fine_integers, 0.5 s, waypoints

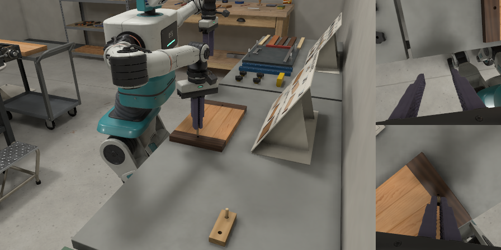R 307 -227 72, 0 0 -100, -81 -59 0, 7. L 245 269 178, 0 0 -100, -16 -99 0, 54. Base. Camera 526 -1180 602, -23 85 -48, 97 25 -2
30666,-22659,7179,27973,-14259,47,664,24527,26933,17842,31302,-2523,42,5446,0,0,0

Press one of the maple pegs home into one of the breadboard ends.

30708,-22739,5949,27979,-14269,75,47,24525,26934,17842,31302,-2522,45,5446,-1,-1,-2
